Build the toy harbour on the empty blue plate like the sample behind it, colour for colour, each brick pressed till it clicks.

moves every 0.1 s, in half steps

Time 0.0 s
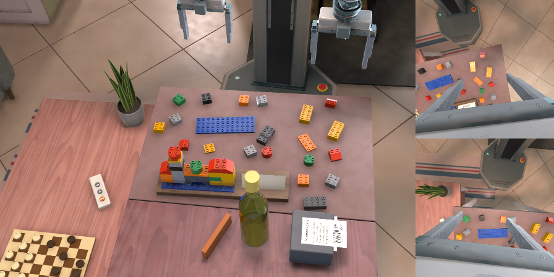C553 R472775561500600500597500477128e389702588 L566763513500600500597500477128e644707533

R498502502 L498500502
B501505495
B503518483
L500502502 B505533469
B507541462
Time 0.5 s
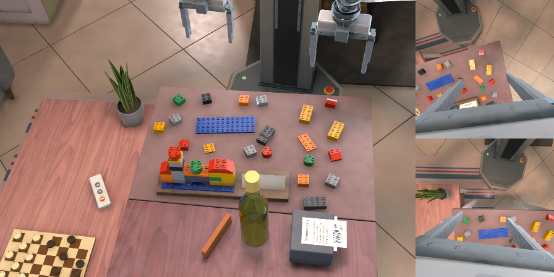C553 R474775562500600500596500472128e393702592 L564763510500600500596500472128e645707525

B507538465
B505526476
B502510490
hold
hold
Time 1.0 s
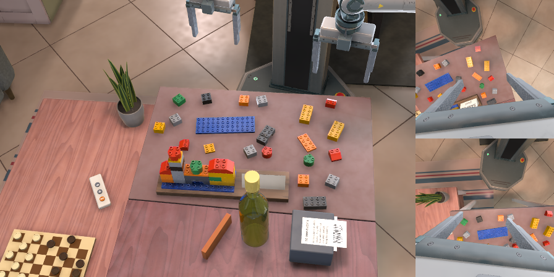C553 R478775562500600500594500465128e399702598 L565763503500600500594500465128e646706512

hold
hold
hold
hold
hold
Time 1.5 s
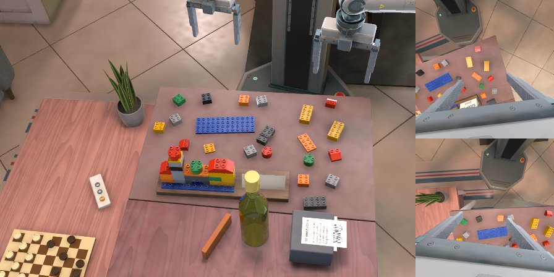C553 R479775561500600500594500465128e399702598 L566764502500600500594500465128e646707513

hold
hold
hold
R505508493500500500460 L500512502500500500460
R510516483500502500460 L500526502500502500460
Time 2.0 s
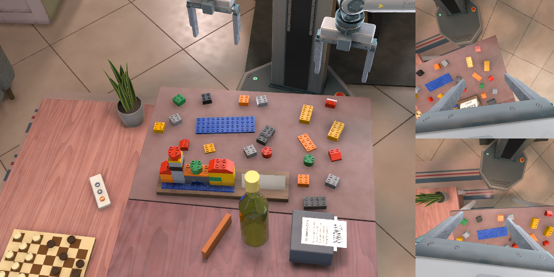C553 R479776561500600500594500465110e399702597 L565764503500600500594500465102e646707513

R522530462500506500460 L500550502500504500460
R533542443500508500460 L502574500500506500462
R545554423500510500460 L504598500500506500500
R551562409498510500484 L506614497500508500500
R557566402498510498500 L504622500498508500500e526566503
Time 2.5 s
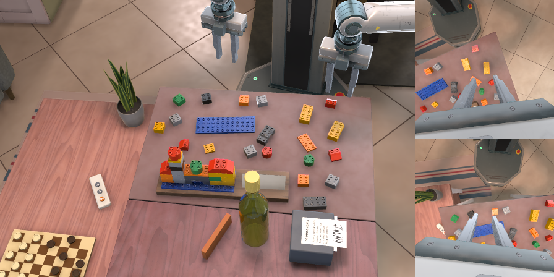C553 R488786545500600501591501459042e408707583 L566783502500600501592500461051e648716512

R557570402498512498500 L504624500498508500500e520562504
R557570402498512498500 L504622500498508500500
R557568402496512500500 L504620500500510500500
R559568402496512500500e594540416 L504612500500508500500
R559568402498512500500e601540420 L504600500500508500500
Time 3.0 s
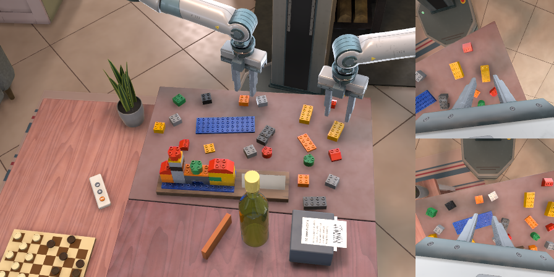C553 R501801523500600501587501451042e423717565 L568810501500600501589500455051e649729511

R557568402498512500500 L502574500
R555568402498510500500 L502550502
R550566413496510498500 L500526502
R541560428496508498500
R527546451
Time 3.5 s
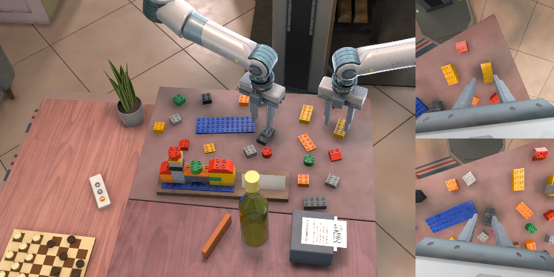C553 R511814505500600501583501445042e441727553 L568819501500600500589500454051e648735511

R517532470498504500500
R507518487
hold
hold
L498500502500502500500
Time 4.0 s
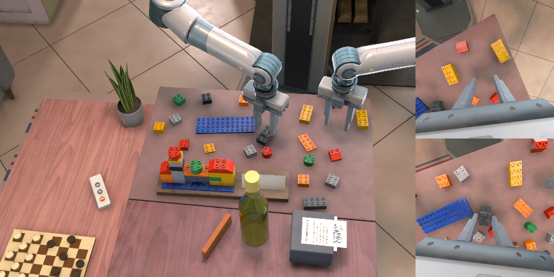C553 R513818501500600500582500443042e445730551 L568818501500600500589500453051e648735511

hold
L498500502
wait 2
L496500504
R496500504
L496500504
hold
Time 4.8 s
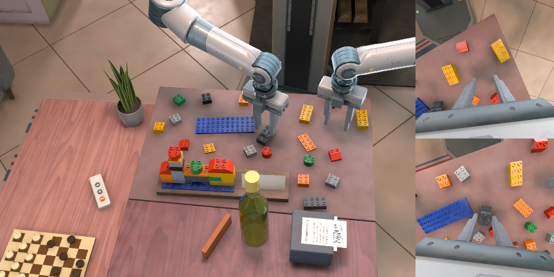C553 R513818501500600500583500443042e445730551 L568818501500600500588500453051e648735511

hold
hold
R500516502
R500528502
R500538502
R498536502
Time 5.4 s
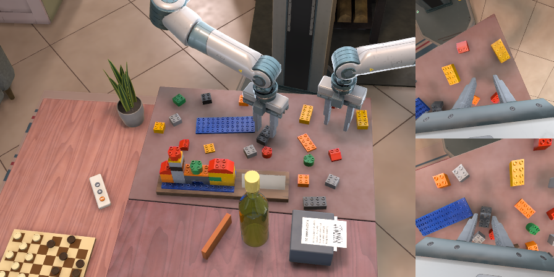C553 R513822501500600500582500443042e445733551 L568818501500600500588500453051e648735511

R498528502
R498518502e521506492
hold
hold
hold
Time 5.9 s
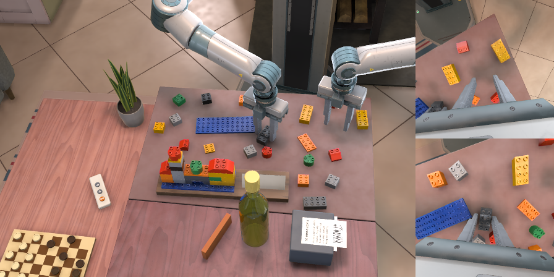C553 R513826501500600500583500444042e446734551 L568818501500600500588500453051e648735511

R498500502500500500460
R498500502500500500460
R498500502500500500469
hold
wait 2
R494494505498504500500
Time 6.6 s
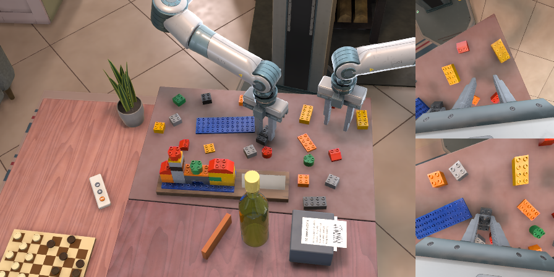C553 R513826501500600500582500443031e446734551 L568818501500600500588500453051e648735511

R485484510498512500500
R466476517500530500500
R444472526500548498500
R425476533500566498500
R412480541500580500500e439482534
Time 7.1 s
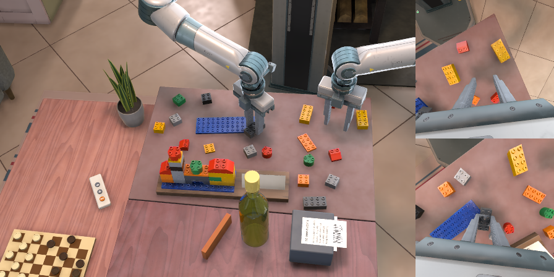C553 R505821504500600499565499424031e437731555 L568818501500600500588500453051e648735511

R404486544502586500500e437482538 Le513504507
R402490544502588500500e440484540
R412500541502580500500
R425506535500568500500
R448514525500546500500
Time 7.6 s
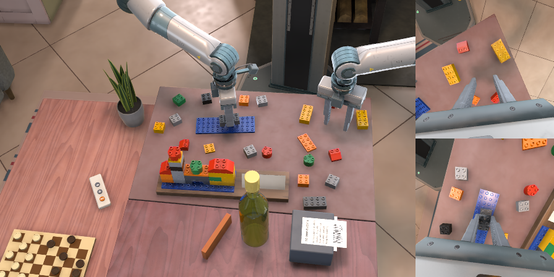C553 R484819514500600500504500400031e420728567 L568818501500600500588500453051e648735511

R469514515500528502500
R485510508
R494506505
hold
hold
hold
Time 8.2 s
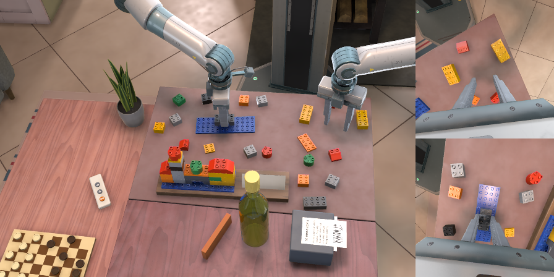C553 R481821515499600500496500400031e418729569 L568818501500600500588500453051e648735511

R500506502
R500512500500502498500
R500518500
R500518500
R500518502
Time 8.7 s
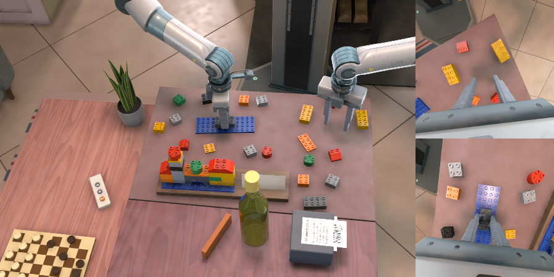C553 R482823515500600500495500400031e418731569 L568818501500600500588500453051e648735511

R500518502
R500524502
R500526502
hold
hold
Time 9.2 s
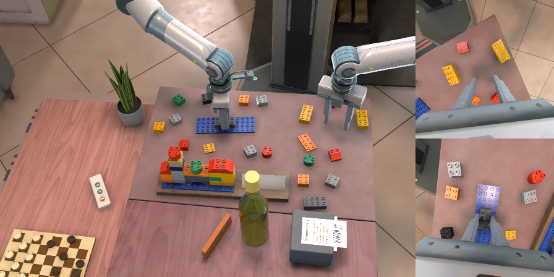C553 R482824514500600500495500400031e418732568 L568818501500600500588500453051e648735511

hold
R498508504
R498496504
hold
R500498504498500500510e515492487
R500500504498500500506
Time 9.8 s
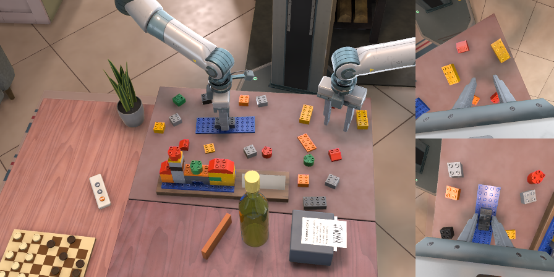C553 R482824514500600500495500400041e418732569 L568818501500600500588500453051e648735511

R500500504500500500509
R496492502 L505496506500496500500
R492482503500498500500 L513492509500492500500
R478468504500492500500 L530490517500482500500
R463458510500486500500 L549488525498472500500
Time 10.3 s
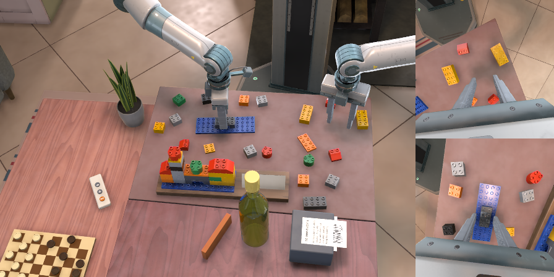C553 R481821515500600500497500400050e417729569 L570817502500600500590500457051e651734512

R437462514500476500500 L568492534498462500500
R415472516500468500500 L576496539500458500500
R397486520500462500500e454488549 L576504537500460500500
R389498521500458500500e457490550 L566508534502464500500
R386504521500458500500 L547512524502474500500e554500543
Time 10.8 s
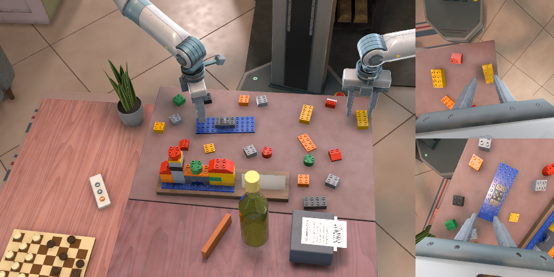C553 R460815519500600500524500403050e406726581 L587817510499600500599501487051e667735522

R389506521500458500500 L528514517500484498500e535504529
R399508520500462500500 L513508509500492498500e522500518
R415516518500468500500 L505508506
R441516512500478500500
R467514507500486502500 L498502502
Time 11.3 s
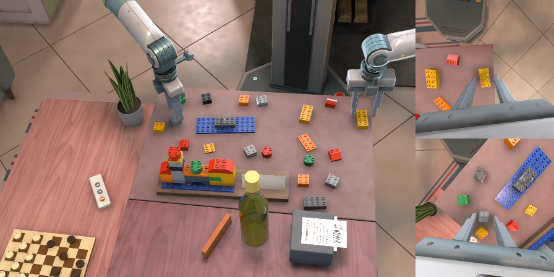C553 R441818522501600500547499412050e397727593 L590818511500600500600500492051e670735525

R484510504
hold
hold
hold
L498514502
L498528502
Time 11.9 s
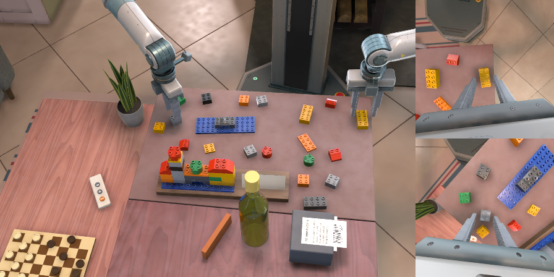C553 R440818522500600500548500413050e397727594 L590818511500600500600500492051e670735525

L500536502
L500534502
L498526502
L498518502
hold
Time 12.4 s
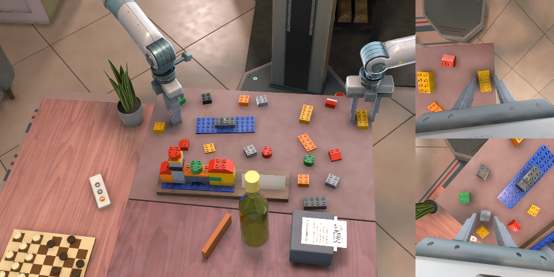C553 R440818522500600500548500413050e397727594 L590825511500600500600500492051e669738524

hold
hold
L498500502500500500460
L498500504500500500460
L498500502500500500464
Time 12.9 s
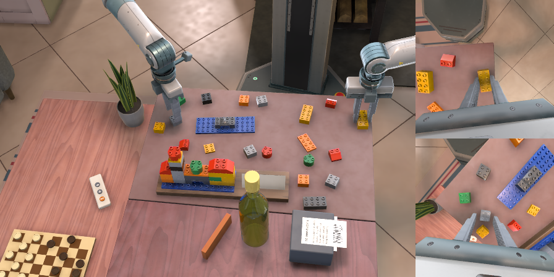C553 R440818522500600500548500413050e397727594 L590826511500600500600500492031e669738524

hold
L498500502
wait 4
L490496503500504500500
L478490504500510500500
L452482505500522500500
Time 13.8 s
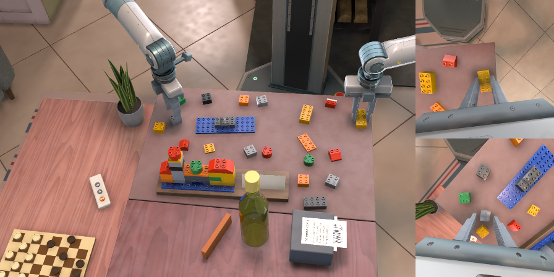C553 R440818522500600500548500413050e397727594 L589825511500600500599500490031e668738524

L426476503500534500500e450488461
L398474504500546500500
L380474506500556500500
L368476507500562500500
L364478507500564502500
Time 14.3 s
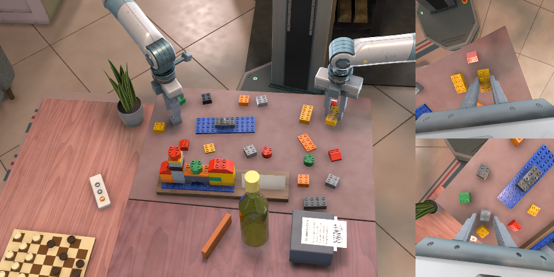C553 R440818522500600500548500413050e397727594 L567819511500600500590500456031e648736511

L362482507498566502500e379490452
L362484507498566502500
R498500502 L362488505498566500500
L362488505500566500500
L362492505500566502500
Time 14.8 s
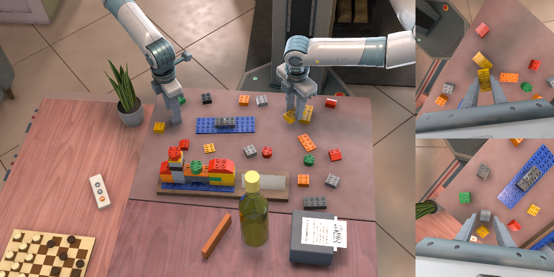C553 R440818522500600500548500413050e397728594 L534816513500600500553500415031e617734501

L362492507500564502500
L364494505498564502500e383500497
L368494507498564502500e388494503
L382500505498558502500e400500508
L402508506498548502500
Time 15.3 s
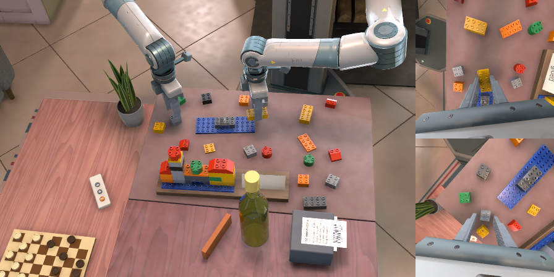C553 R440818522500600500548500413050e397727594 L508814514500600501511501401031e588733501

L432512503498532502500
L458512502498518500500
L480508502500508500500
L492506503500504500500
hold
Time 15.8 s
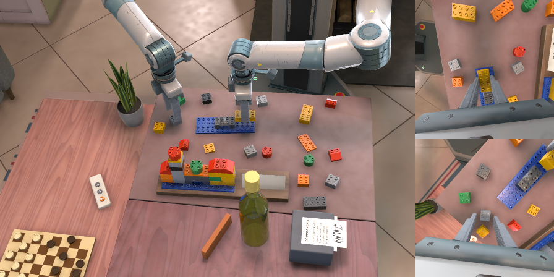C553 R440818522500600500548500413050e397727594 L498816514500600500496500400031e579735502

hold
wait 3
R500516502 L498508500
R500528502 L498516500
R500538502 L498522500
R500536502 L498522502
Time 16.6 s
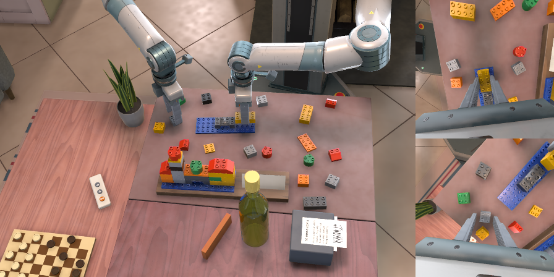C553 R440822522500600500548500413050e397729593 L498819514500600500496500400031e579737502

R500528502 L496522502
R498518502 L496522502
L496522502
R498504502500500498460 L496520502
R500502502500500498460 L498518502
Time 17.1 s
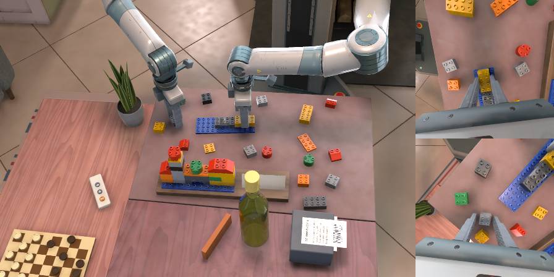C553 R440826522500600500548500413045e398731593 L497823514500600500496500400031e578740503

R500502502500500500460 L498518502
R498502502500500500490 L500524502
R498502500500500500490 L500528502
R498502500500500500490
L500524502
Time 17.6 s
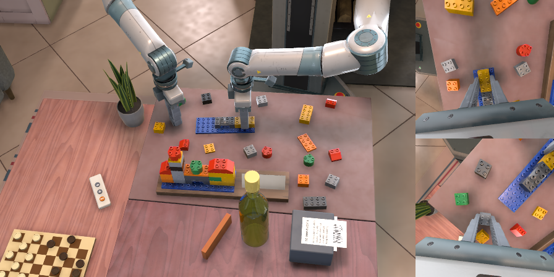C553 R441825522500600500548500413030e398731592 L497824514500600500496500400031e578740503

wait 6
R498504500
hold
hold
L500508502
L500494502
hold
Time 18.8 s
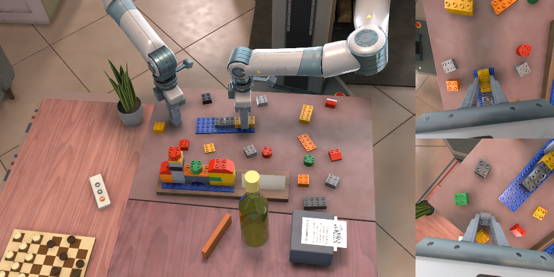C553 R441826522500600500548500413030e398732592 L497824514500600500496500400031e578741503

L500498502500500500510
R498502502 L498502502500500500506
L498502502
hold
hold
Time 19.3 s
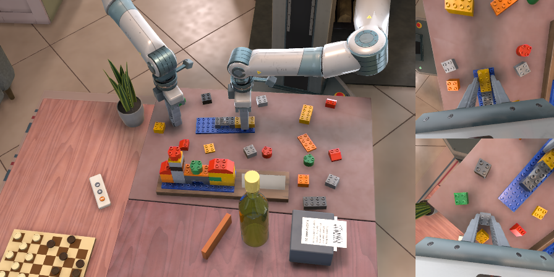C553 R441826522500600500548500413030e398731592 L497824514500600500496500400037e578740503

hold
L500500502500500500514
L500490502
L500474500
R504496500500504500500 L502448498e516466494
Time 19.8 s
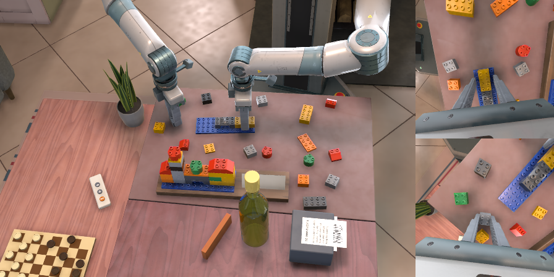C553 R441826522500600500548500413030e398731592 L498823514500600500496500400051e579739503

R512490499500508500500 L505428489e523448492
R530480495500518500500e519488470 L517424470e539450490
R549474491500526500500e528482459 L533432449
R567468485500536500500 L551450421
R579470482500542500500 L563472401
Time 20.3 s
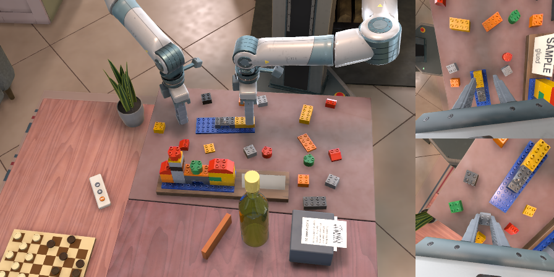C553 R448821520500600500535500406030e401729588 L503807505499600500495500400051e585729501

R583470482500546500500 L568482389
R581472482500546498500 L569484387
R575480487500542498500 L571486387498498498500e568492497
R563490488498536498500 L572488389
R545500492498524500500e538496458 L571490387
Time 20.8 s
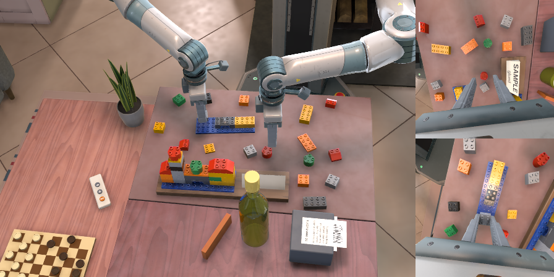C553 R464816516500600500505500400030e408727578 L517804482500600501496501400051e598728500

R526508495500516500500e531498467 L571494387
L570506389
L570522391
L566540395498498500500
L563552399
